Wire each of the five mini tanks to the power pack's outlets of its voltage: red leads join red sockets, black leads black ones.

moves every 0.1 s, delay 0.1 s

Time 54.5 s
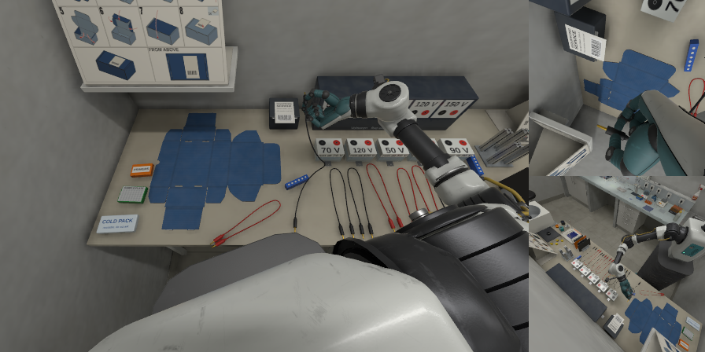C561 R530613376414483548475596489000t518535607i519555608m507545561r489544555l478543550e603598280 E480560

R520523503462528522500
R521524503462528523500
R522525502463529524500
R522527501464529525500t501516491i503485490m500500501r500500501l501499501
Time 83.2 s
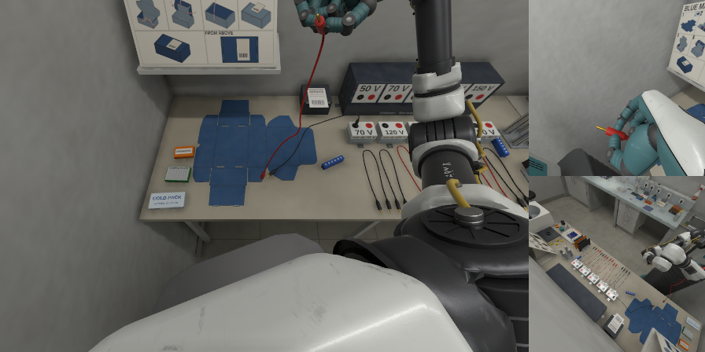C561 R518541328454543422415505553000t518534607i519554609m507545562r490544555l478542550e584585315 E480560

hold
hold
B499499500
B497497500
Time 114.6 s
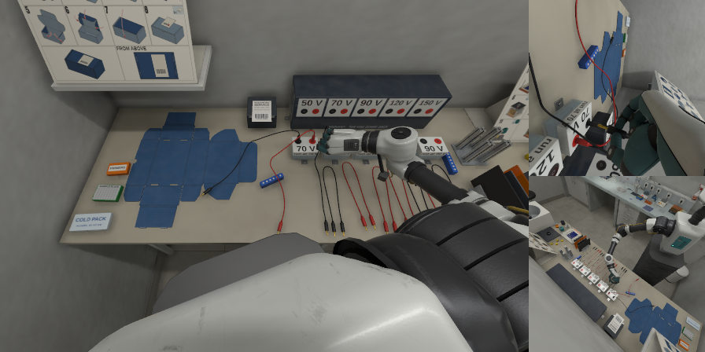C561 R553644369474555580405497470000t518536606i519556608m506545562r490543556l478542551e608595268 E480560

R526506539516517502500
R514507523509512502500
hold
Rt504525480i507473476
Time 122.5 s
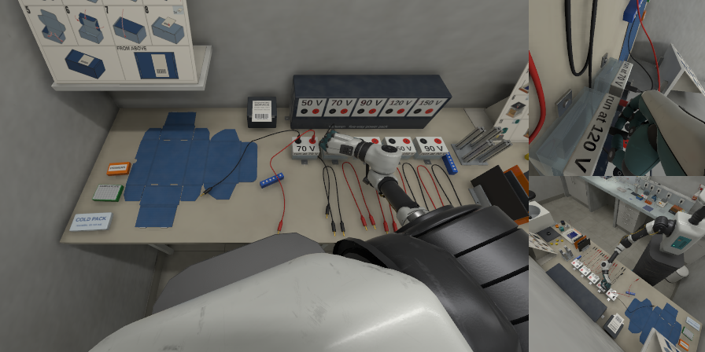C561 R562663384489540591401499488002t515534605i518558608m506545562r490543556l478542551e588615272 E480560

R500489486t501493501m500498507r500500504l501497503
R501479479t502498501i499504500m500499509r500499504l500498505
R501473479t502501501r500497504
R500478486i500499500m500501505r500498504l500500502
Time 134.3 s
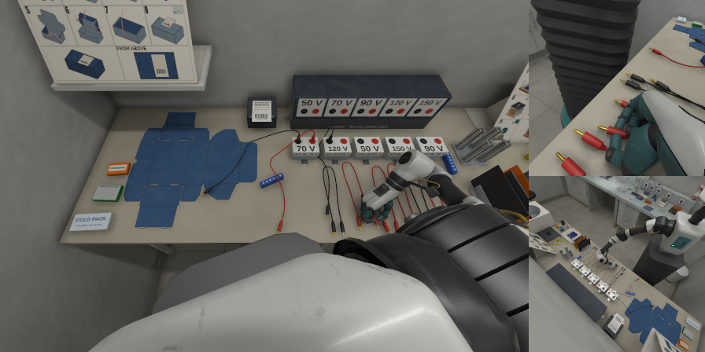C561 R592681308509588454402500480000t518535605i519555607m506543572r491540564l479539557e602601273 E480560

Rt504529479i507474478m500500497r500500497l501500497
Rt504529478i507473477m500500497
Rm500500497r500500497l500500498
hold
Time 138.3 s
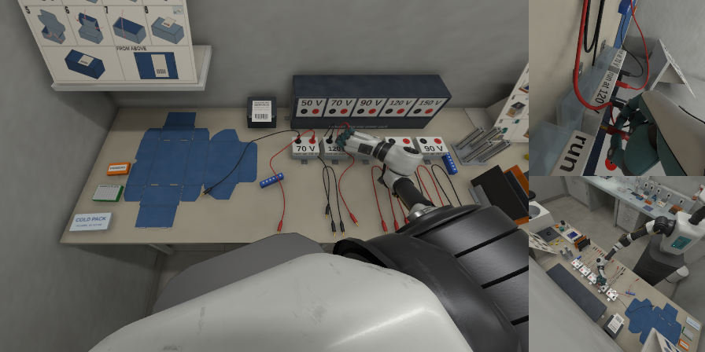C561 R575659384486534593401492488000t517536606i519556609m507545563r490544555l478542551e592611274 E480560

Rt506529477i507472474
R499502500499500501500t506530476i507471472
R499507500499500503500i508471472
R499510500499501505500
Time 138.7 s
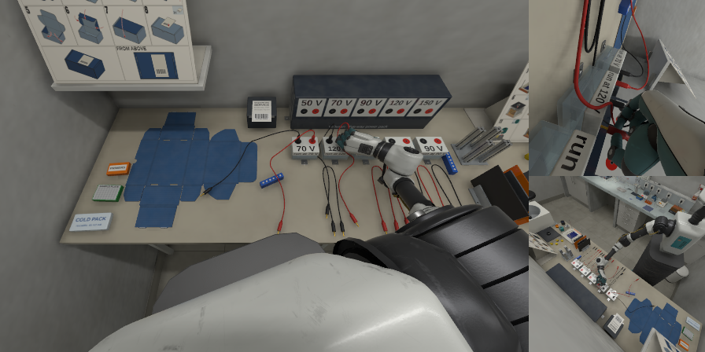C561 R575660384485535593401491488000t516537606i519557609m507545563r490544555l478542551e591612275 E480560

R498512500499501505500
R498511500499500507500
R498512499498500511500
R498512499499500507500t510527479i509469471
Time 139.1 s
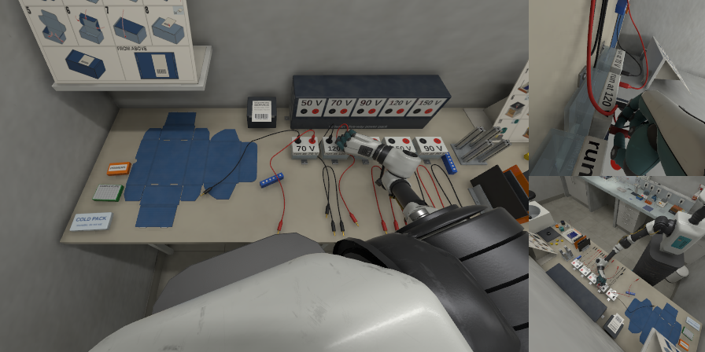C561 R576662385482533593402482488000t512539604i518558609m507545563r490544555l478542551e587614280 E480560

R497511499500501495500t510527479i508469472
R497509500
R498509500499501500500
R498508501498500507500
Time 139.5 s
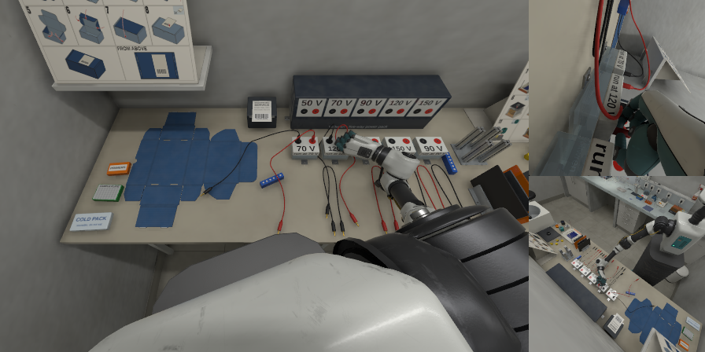C561 R576663385484533593402485488000t512539604i518558608m507545563r490544555l478542551e587614279 E480560

R498508500498500502500
R497507500499500496500
hold
hold
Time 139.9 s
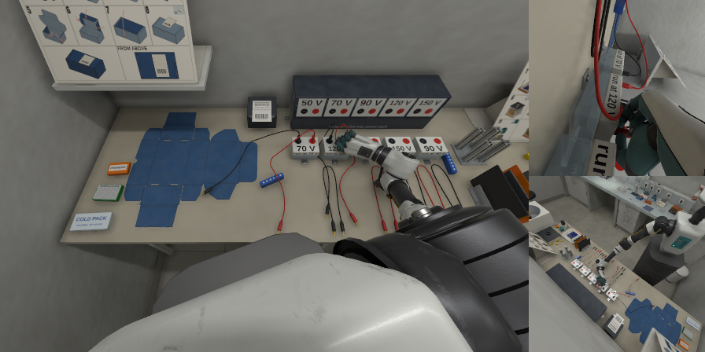C561 R576664385482533593402482488000t511539604i518558608m507545563r490544555l478542551e586614280 E480560

hold
R498502500500501494500t506515491i504482489
R498498500501501490500t500501500i500499500
R498497500501501491500t500498500i500502500
R498497500t500496500i500504500
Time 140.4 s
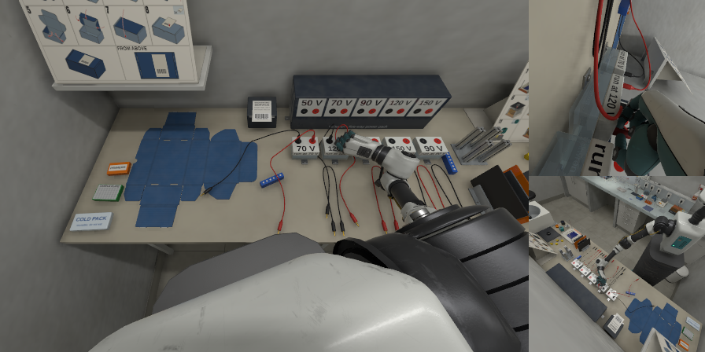C561 R576663385485534593401488488000t511538605i518557608m507545563r490544555l478542551e588613277 E480560

R499495494500500498500t501493500i499506499m500499503r500499502l500499501
R500490485t504493501i499506499m500499507r500497504l500500503
R502480479t505495502i499503500m500498507r500499504l500499503
R502473479t504499501m500500506r500497504l501498506
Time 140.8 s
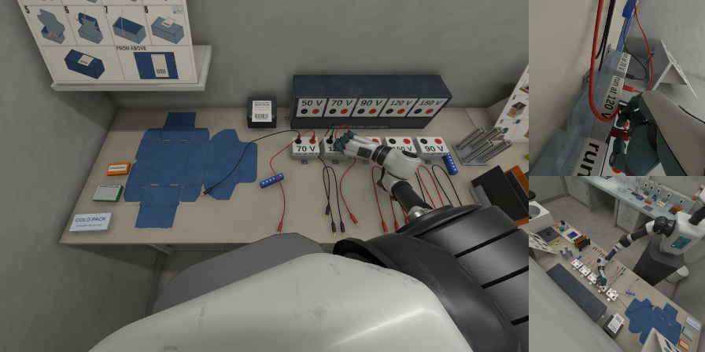C561 R576662382486535593401492488008t513531605i518564607m507544566r490542557l478541552e592612272 E480560

R501478486m500500505r500499506
R499489493t501501500i500499500l500500503
Rl500500502
Rr500500502
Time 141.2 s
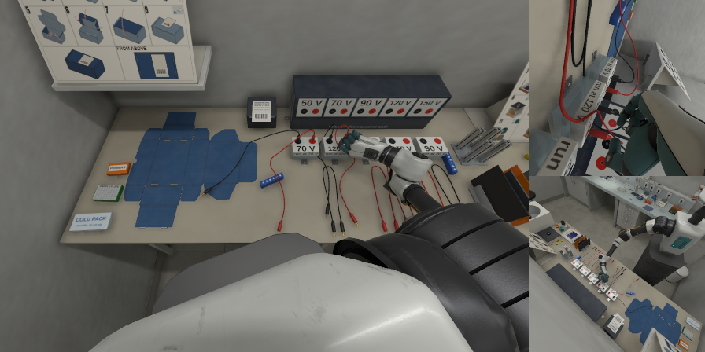C561 R576655376486535593401492488009t517530606i518564608m507543573r490540564l478540558e600606265 E480560

hold
hold
R498506507500500497500t501499500i500501500
R497513515499500494500
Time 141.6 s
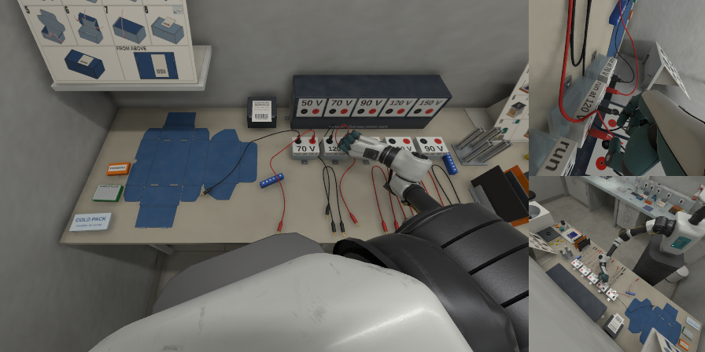C561 R576655376486535593401492488008t517530606i518564608m507543574r490540566l478539559e600606265 E480560

R495514521498500493500
R495508520498500495500
R497502513
hold
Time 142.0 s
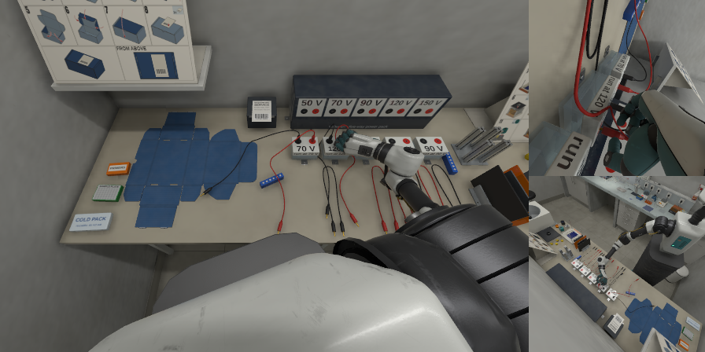C561 R575660383489537592401499488010t518529606i518565608m507543574r490540566l478539559e594610272 E480560

hold
hold
hold
R499499500
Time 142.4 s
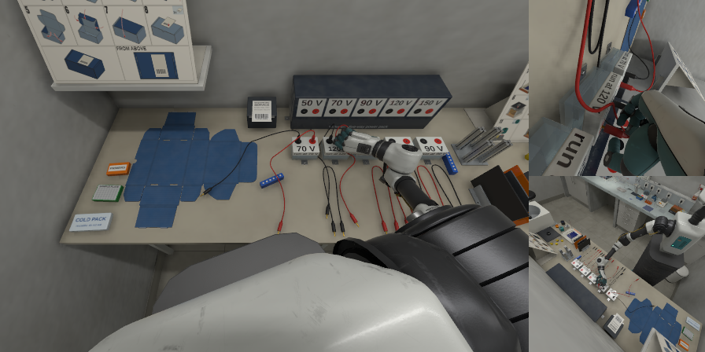C561 R575660384489537592401499488010t518529606i518565608m507543574r490540566l478539559e593610273 E480560

Rt500505500i501495500
hold
Ri501495500
Ri500495500
Rt500496500i500495500
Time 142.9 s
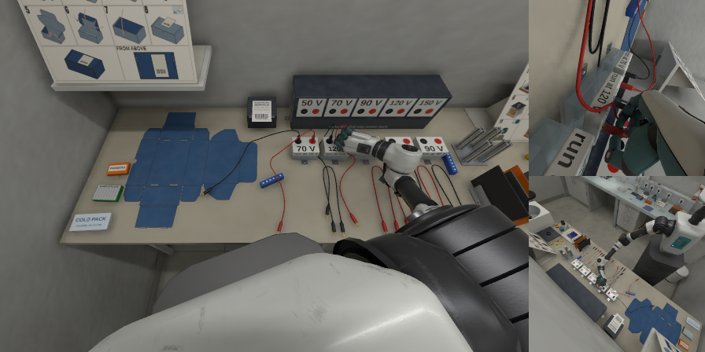C561 R575660384489537592401499488003t518534606i519560608m507543574r490540566l478539559e593610273 E480560

Rt500497500i500499500
Rt501511494i502490493m500500499r500500499l501500499
Rt503523487i505480485m500500497r500500497l501500497
Rt504529480i506475478
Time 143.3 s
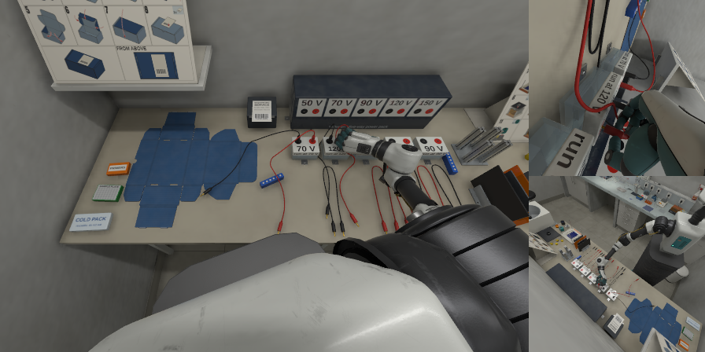C561 R575660384489537592401499488001t518533606i519556607m507543573r490540566l478539559e593610273 E480560

Ri506476479m500500497r500500497
Rt504529479i507474478m500500497r500500497l501500498
Rm500500497l501501498
Ri507473477m500500497r500500497l500501498
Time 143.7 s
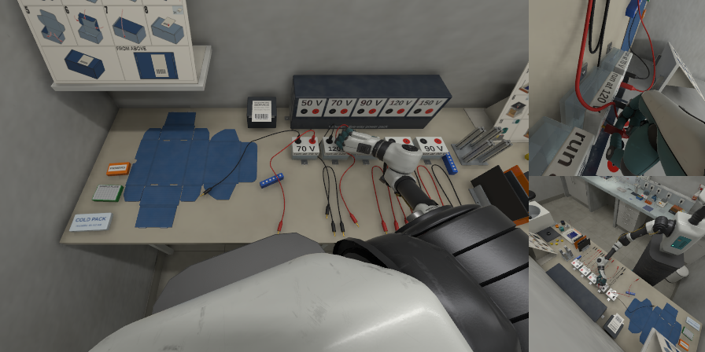C561 R575660384489537592401500488000t518536606i519556607m507544569r490540562l479539556e593610273 E480560

Rt504527478i507473476m500500497r500500497l500500498
hold
Rm500500497r500501498l500501498
R498500499500500501500
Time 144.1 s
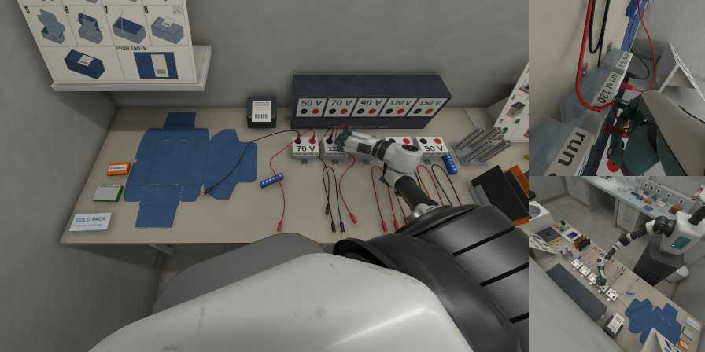C561 R575660384489537592401500488000t518537606i519556608m507544566r491540558l479540553e593610273 E480560

R498503499500500503500
R499506499499500504500m500501499r499501499l500501499
R499509499499500505500
R499511499498500507500
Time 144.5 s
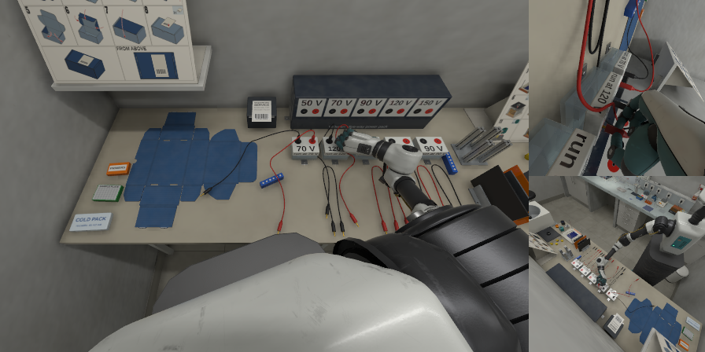C561 R575661384487537592401496488000t516537606i519557608m507544563r490541557l478542551e592611275 E480560

R499513499498500511500i507472475r500502499
R499514498498501507500
R498513498500501495500
R498510499
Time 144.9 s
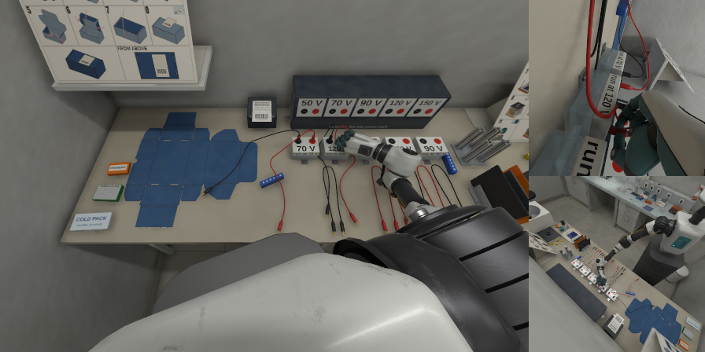C561 R576663385483536592402486488000t513538605i519557608m507545563r490543556l478542551e589613278 E480560

R499510500499500501500
R499510500498500507500
R498509500498501502500
R498509499499501495500
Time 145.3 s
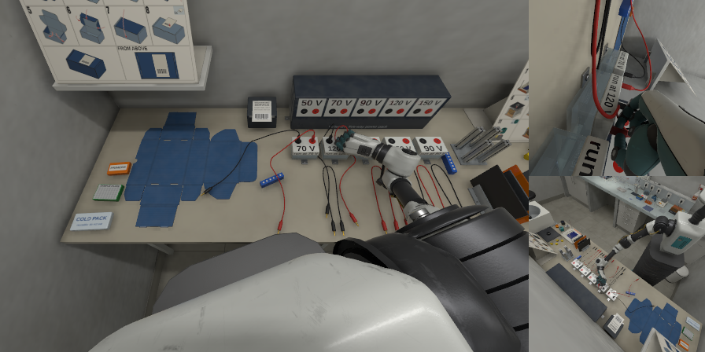C561 R576663385483536592402487487000t512538604i518557608m507545563r490543556l478542551e588613279 E480560

hold
hold
hold
hold
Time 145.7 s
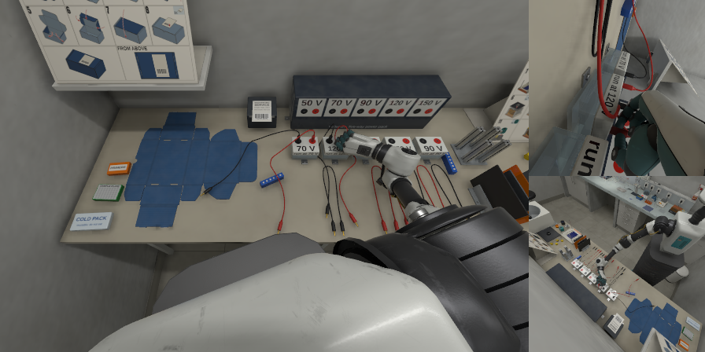C561 R576663385485537592401491488000t512538604i518557608m507545563r490543556l478542551e589613278 E480560

hold
hold
hold
R498503499500501494500t506517489i504481488
R498498500501501490500t501503499i501496499
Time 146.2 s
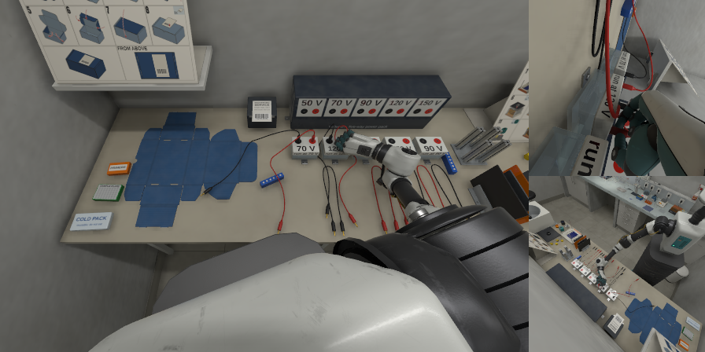C561 R576663385485537592401491488000t512538604i518557608m507545563r490543556l478542551e590612277 E480560

R498497500t500499500i500502500
R498497499501500496500t499497500i499504500
R499495493t500494500i499506500m500500502r500499501l500499501
R500490485t503493501i499506500m500499506r500499502l500500503
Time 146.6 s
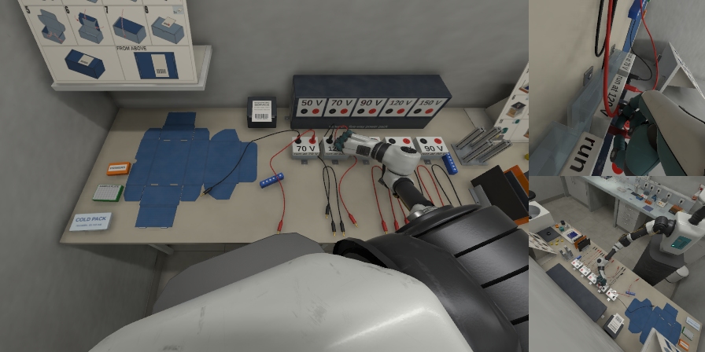C561 R575663384489537592401499488002t513535605i518560608m507545563r490543556l478542551e592611273 E480560

R502481479500500499500t504496501i500503500m500498507r500498506l500499504
R502474479m500499507r500499504l501497504
R501478486t502501501m499500505l501498505
R499489494r500500502
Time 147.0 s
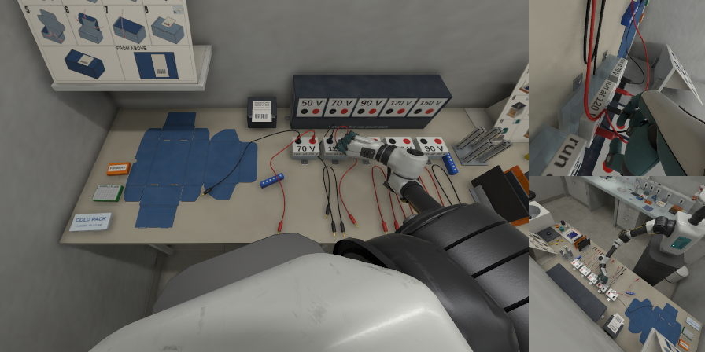C561 R576657378489538592401500488009t516530606i518564608m507543570r490541561l478540555e600606266 E480560

Rm500501502
Rr500500502l500500502
Rr500500502
Rr500500502
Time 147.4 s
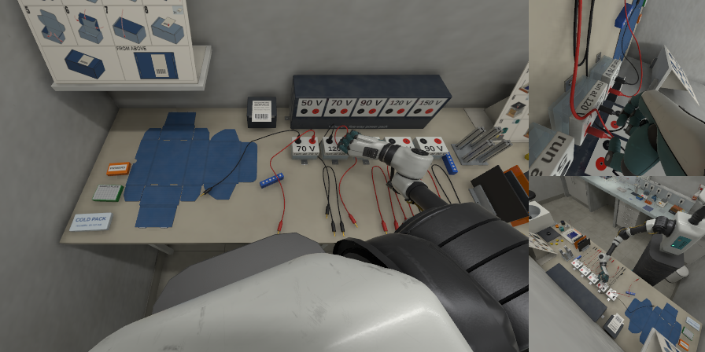C561 R576655376489537592401500488008t517531607i518564608m506544574r490541563l479539559e603603264 E480560

R498497498499499500500t500493500i499506500r500500502
R490489489496492498500t498482504i497517504
R480482478491484497500t497479511i498518510r500499501
R467481463481478497500t497485510
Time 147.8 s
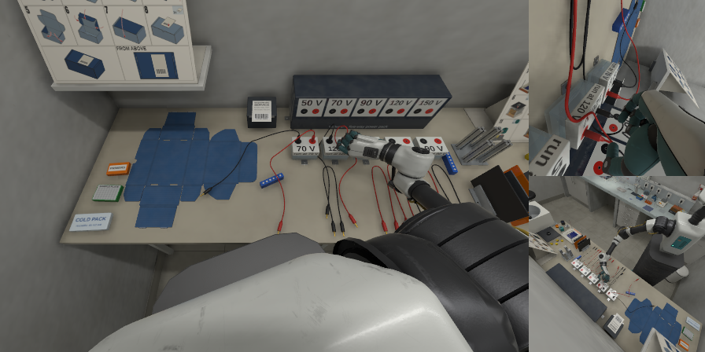C561 R574653374484540590402501483026t516519610i516576611m506544574r490541566l478539560e604602264 E480560

R458488451471477500500i499507506
R456496442463480500500t499497502
R459503437458484498500t500499501i500502501
R467509434454490494500t501500500
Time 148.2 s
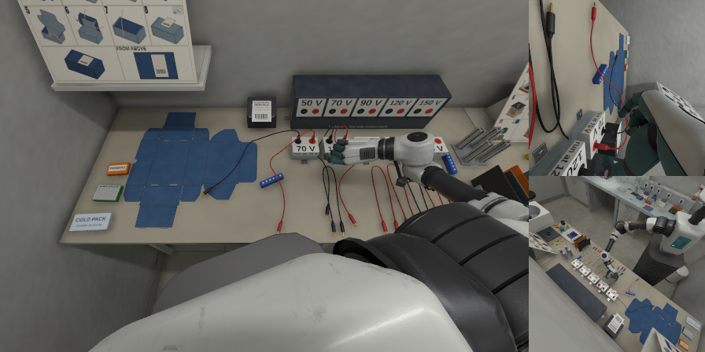C561 R557651351463573557411488457043t514507618i515586619m506544574r490540566l478539560e612588268 E480560

R475513434451496489500
R483517436451502484500t501500500
R488520440452507480500
R493522447454512476500
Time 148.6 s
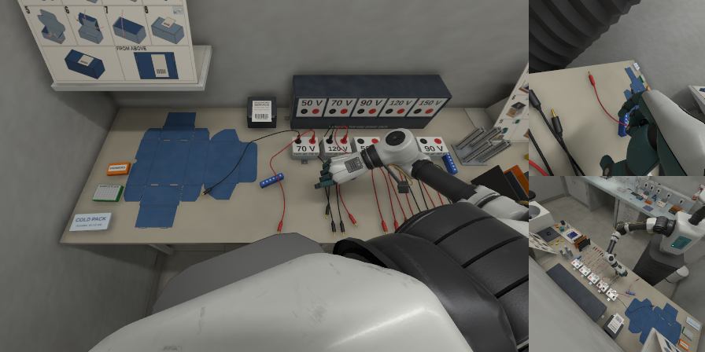C561 R550658325478597503408480468042t515508618i515586619m506544574r490540566l478539560e610593268 E480560

R497524455457516475500
R499526466464518478500
R500526477472517484500
R499517489484511491500
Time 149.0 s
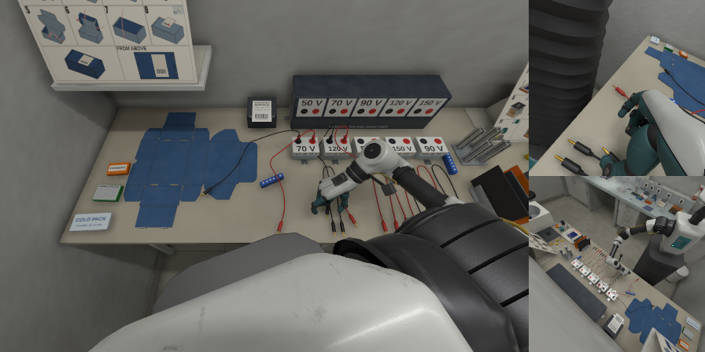C561 R551668310500591459400497494042t515508619i515586619m506544574r490540566l478539560e602604266 E480560

hold
hold
R499499500500500500500
hold
R499502496
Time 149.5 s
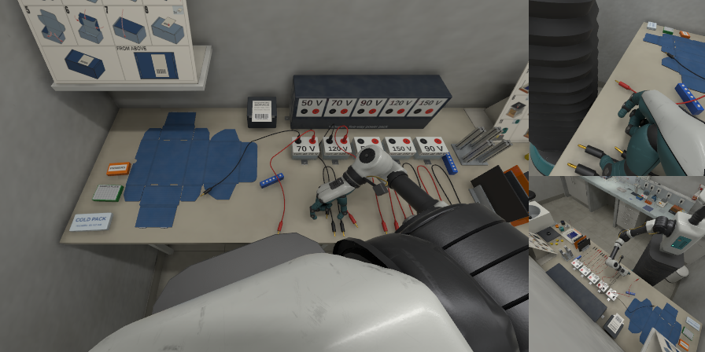C561 R551670309501588453400500499042t515508619i515586619m506544574r490540566l478539560e599606266 E480560

R499507489500501500500
R499512485
R499514486
R499513492
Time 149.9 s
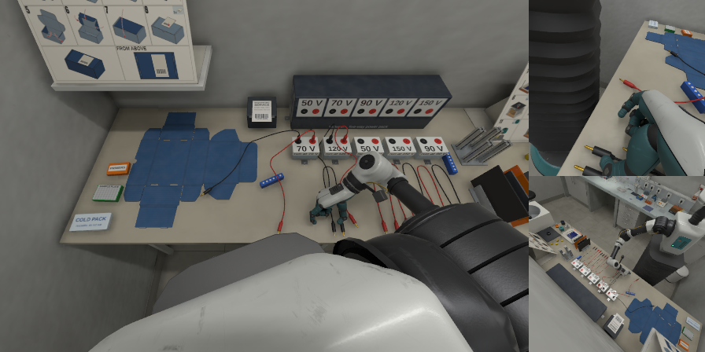C561 R551674304500588453400500500042t515508619i515586619m506544574r490540566l478539560e600607263 E480560

R499510497
R497506500
R494502500
R489500500
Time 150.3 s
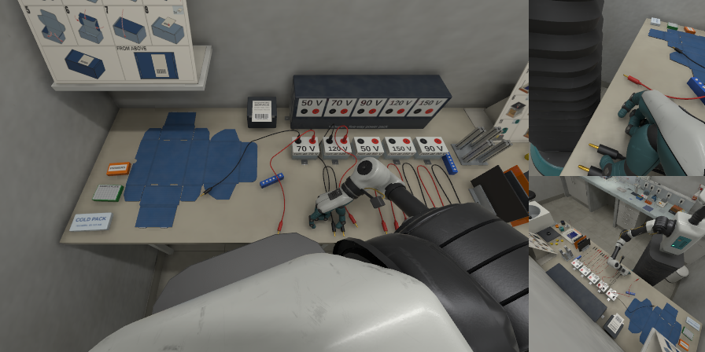C561 R550677303500588453400500500043t516507618i515586619m506544574r490540566l478539560e598609262 E480560

R484500500
R483500500
R485499500
R489499500t498500500
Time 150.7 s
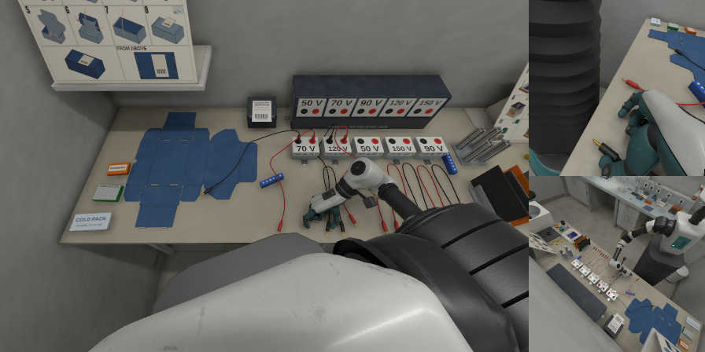C561 R545677303501588453400500500043t516507618i515586619m506544574r490540566l478539560e595612262 E480560

hold
hold
hold
R501499502500507501500t499503497i500495494
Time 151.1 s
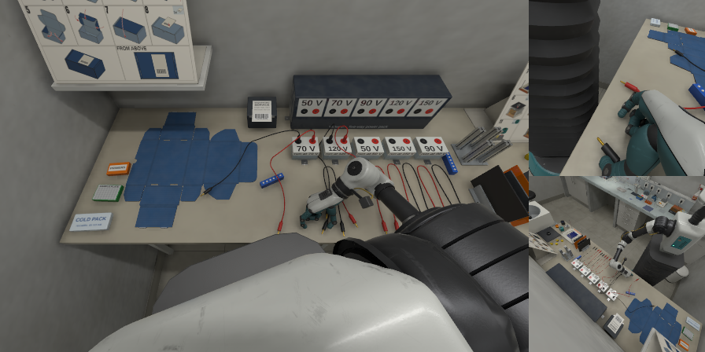C561 R544677303500588453400500500043t516507618i515586619m506544574r490540566l478539560e594612262 E480560

R502500503500514501500t499506492i500495492
R504500503500518500500i500496492
R504501502500518500500t501504493i501496494
R504502501500518500500t501504495i501495496
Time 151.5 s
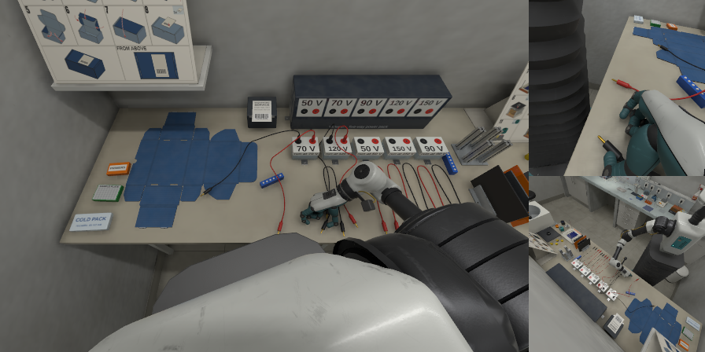C561 R544677304492588453401500516034t515513611i516580610m506544574r490540566l478539560e597610259 E480560

R505504501500518500500t501504496i500495498
R506504501500518500500t501505498i500495500
R507504501500517500500t501505499i501495500
R505503500500512500500t501505500i501495500
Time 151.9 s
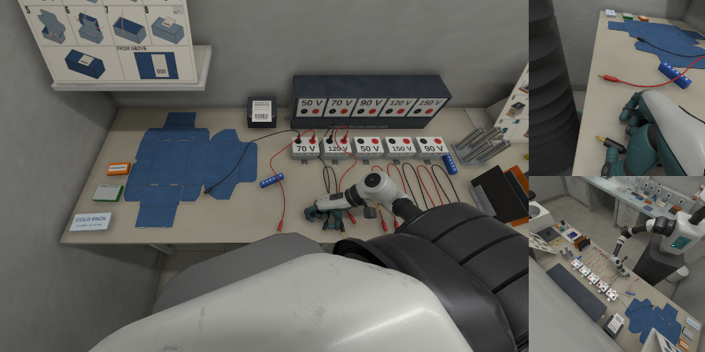C561 R546679305481588456408500539026t516518606i516574608m506544574r490540566l478539560e602605255 E480560

R503502499i500495500
R502501499t500503500i500495500
R502501499i501495500
R503502498t500503500i500495500
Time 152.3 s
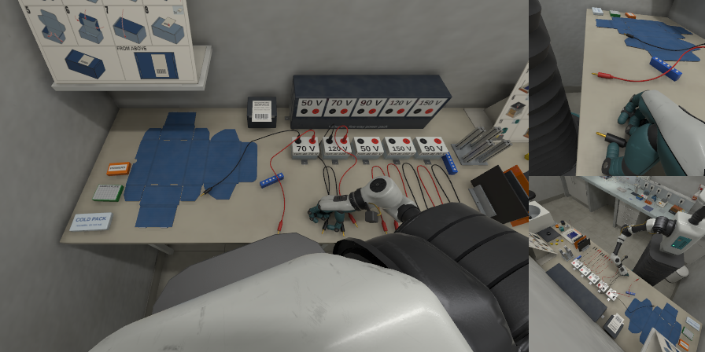C561 R548680305478588458411499546017t517523606i517566608m506544574r490540566l479539560e604602253 E480560

R504502498t501503500i501495500
R504502498t501504500i501495500
Rt501504500i501495500
R502502499t500504500i500495500
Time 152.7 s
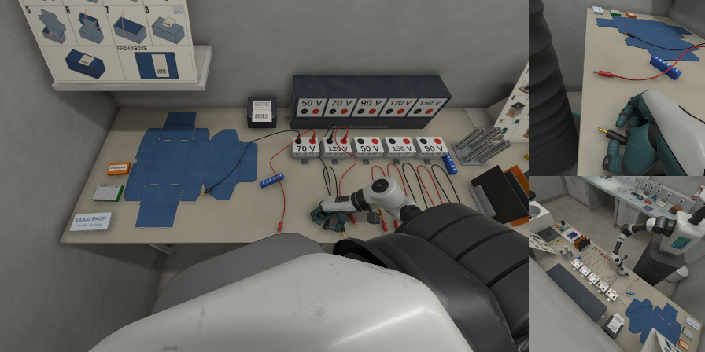C561 R549680305478589459411499546011t518527607i518561608m507544574r490540565l479539559e605602253 E480560

R502501499t500504500i500495500
R502501499t499504500i500495500
R501501499t500504500i501495500
Rt500504498i501495497
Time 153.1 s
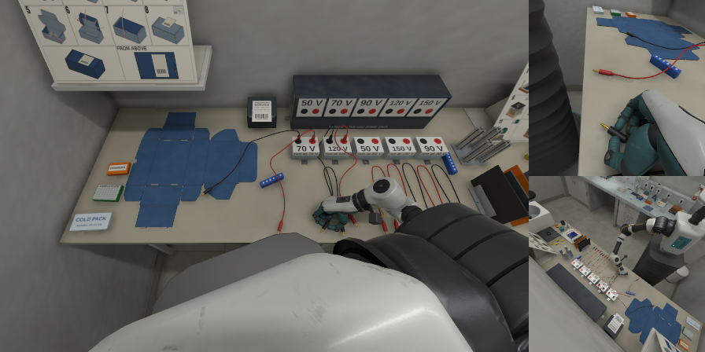C561 R550680304478588459411499546003t518531607i519556608m507544574r490540566l479539559e605601252 E480560

Rt501517491i503485489m500500498r500501498l500500498
Rt503526482i506476479m500500497r500500497
Rt504528480i507474476m500500497r500500497l501500497
Rt504529479i507472474m500500497r500500497
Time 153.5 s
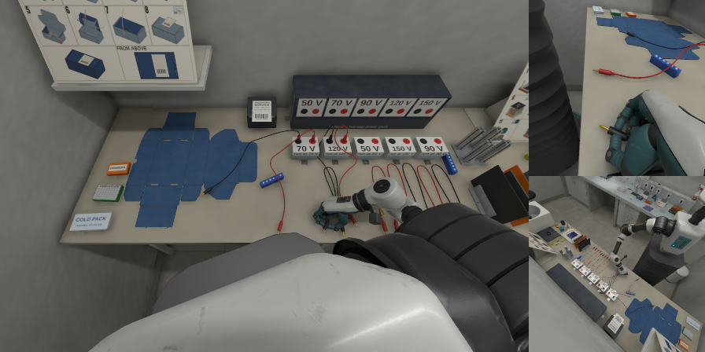C561 R550681304478588459411499546000t518534605i519555608m507544572r490540564l479539558e605601252 E480560

Ri507472475m500500497r500500497l501501498
Rm500500497r500500497l500500498
Rm500500497r500500497l500500498
hold
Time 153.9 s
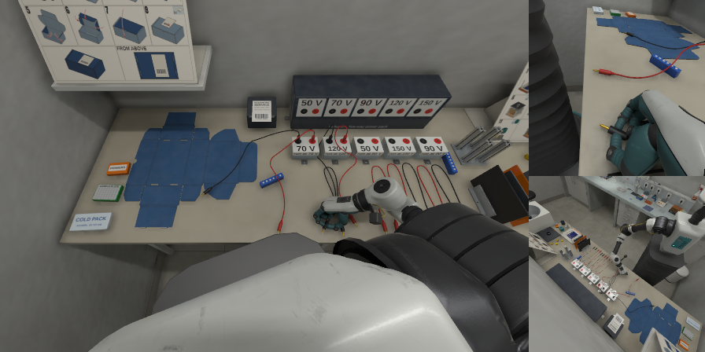C561 R550680304478588458411499546000t518536605i519556608m507544567r491540559l479540554e605601252 E480560

Ri508471473m500500497r500501498l500501498
hold
R500499500m500500497r499501498l500501498
R506488501
R513476502
R521469504t504525482i507472475m500501499r500501499l500501499
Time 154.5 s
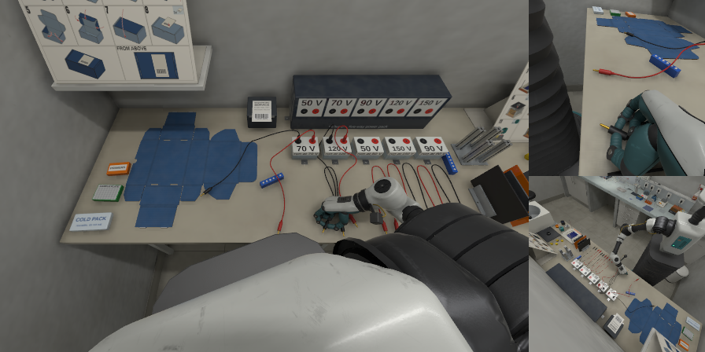C561 R551680304478588458411500546000t518537605i519556608m507544564r490541557l479541552e606600253 E480560

R525472505t503521486i506474480m500501498
R518482505t502517489i505477483r500501499l500501499
R508491503t503520487i506476481r500501499
Rt504523484i507474478r500502499
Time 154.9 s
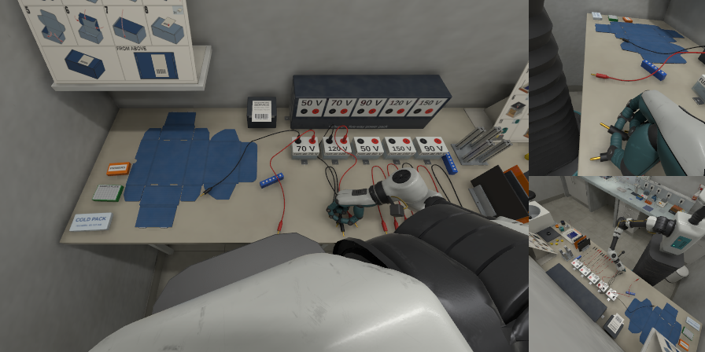C561 R559670306478588458411500546000t518536605i519555608m507545562r490542556l478542551e615585258 E480560

Rt503520487i506477481
Rt502516490i505480485m500501499r499501499l500500499
Rt502512494i504484489m500501500
hold
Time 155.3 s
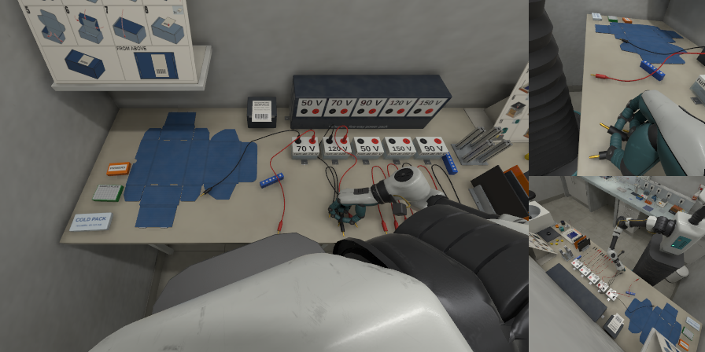C561 R560669306478588458411500546000t518536606i519555608m507546561r490543555l478542550e616584258 E480560

Rm500500501r500500501l500500501 B499496500
B496490500
B494482500
B492476500
